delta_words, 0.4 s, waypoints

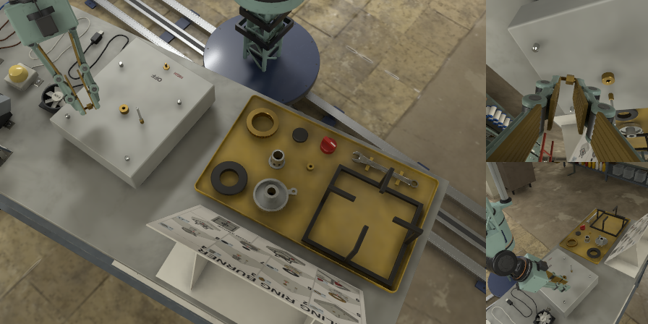R -340 904 579, 29 81 -50, 87 0 50, 21. Camera 1833, 2 90 43, 100 -2 0

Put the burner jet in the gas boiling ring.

R left 2 down 30 close 20
